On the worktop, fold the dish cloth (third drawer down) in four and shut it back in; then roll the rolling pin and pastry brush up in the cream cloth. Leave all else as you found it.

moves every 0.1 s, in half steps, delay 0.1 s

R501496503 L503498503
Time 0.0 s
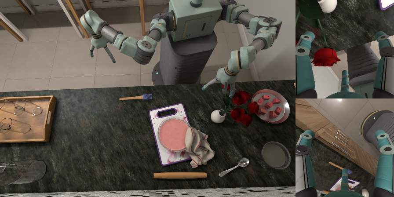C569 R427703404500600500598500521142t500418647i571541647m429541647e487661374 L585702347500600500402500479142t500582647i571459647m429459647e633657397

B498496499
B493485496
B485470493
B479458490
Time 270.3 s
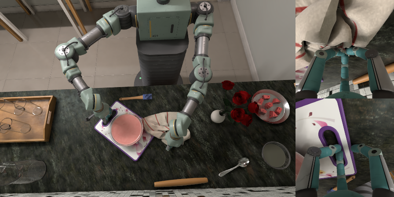C569 R425742318501600500483501599021t500482643i517516645m491490641e389670378 L522743274495597478599502485003t500512642i506497641m492495641e555680351

L503442520t500500502i501499503m499499503
L507432526503498499500t500500501m499499502
L516430536505496498500i501499501m499499501
L524430548509494499500t500500501i501499501m499499501
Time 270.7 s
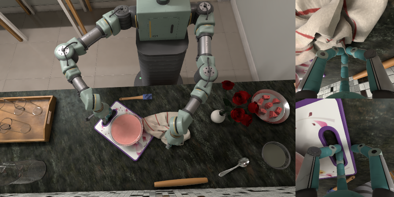C569 R425742318501600500483501599021t500482643i517516645m491490641e389669379 L522736276495597478599502485006t500512645i507496645m490494645e562677350

L535434563512492498500t500506501i508496502m495497502
L543438575516490498500t500513501i514492502m489494502
L546446589519488497500
L546456602521486495500
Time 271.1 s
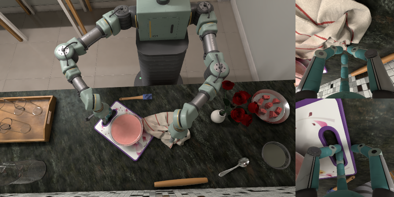C569 R425742318501600500483501599021t500482643i517516645m491490641e389669379 L527726284496598483599502489018t500518646i514492646m485491646e573670350

L543472614519486495500
L537486622519486495500
L532498620517486496500
L526504609516488498500
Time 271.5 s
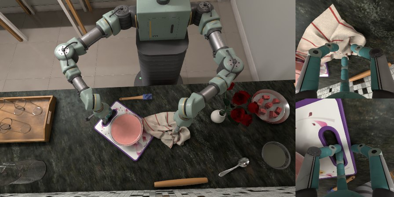C569 R425742318501600500483501599021t500482643i517516645m491490641e389669379 L534721301499600492600500496034t500525647i522487647m479488647e587666352

L520506585513490499500
L512504561510494497500
L505502536
L501500520503498499500
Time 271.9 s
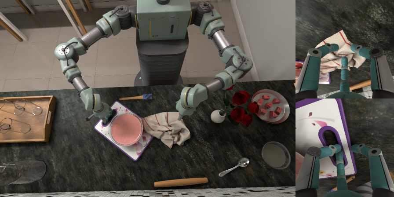C569 R425742318501600499483501599021t500482643i517516645m491490641e389669379 L538721315501600499600499502034t500525647i522487647m479488647e596666355

hold
hold
hold
hold
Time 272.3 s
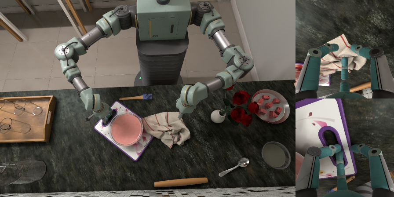C569 R425742318501600500483501599021t500482643i517516645m491490641e389669379 L538722318501600500600499503034t500525647i522487647m479488647e597667355

hold
L496498499
L494498498
hold
